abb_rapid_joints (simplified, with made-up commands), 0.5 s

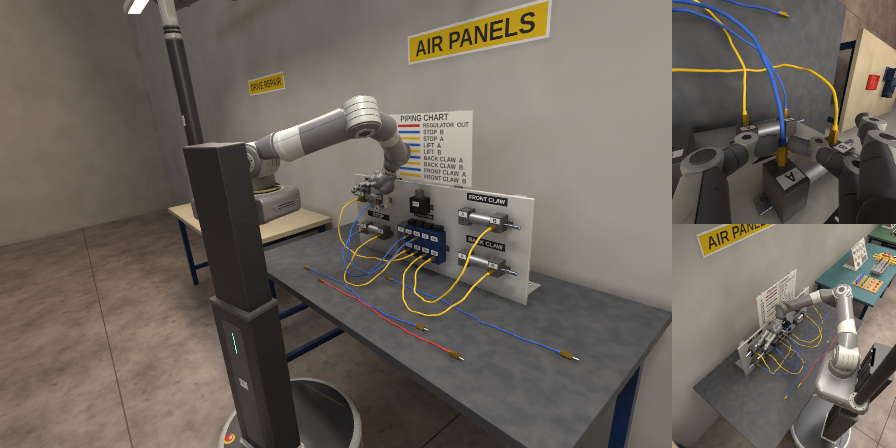R joints 77 72 68 105 -54 60 -92, 557 -103 272, 11 56 -82, 20 80 57, 10, tips 0 -19 158, 30 101 174, 0 14 161, -30 99 175. Torso joints 984. Base. Camera -700 -995 701, 71 63 -31, 64 -77 -10
MoveAbsJ [77.2,71.6,68.1,105.4,-54.3,59.9,-92.2], v10, fine, tool0;
g_MoveTo 9.7;
Set_thumb [0.0,-18.9,158.2];
Set_index [30.3,100.6,174.3];
Set_middle [0.0,14.2,160.5];
Set_ring [-30.3,98.9,175.1];
Set_torso [984.2];
Set_base [0.0,0.0,0.0];

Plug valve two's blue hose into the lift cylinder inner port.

MoveAbsJ [80.1,71.8,68.5,110.2,-56.0,55.4,-88.8], v40, fine, tool0;
g_MoveTo 15.2;
Set_thumb [0.0,-19.9,158.2];
Set_index [30.3,120.7,160.5];
Set_middle [0.0,18.2,160.5];
Set_ring [-30.3,116.3,163.3];
Set_torso [985.1];
Set_base [-0.1,0.0,0.0];
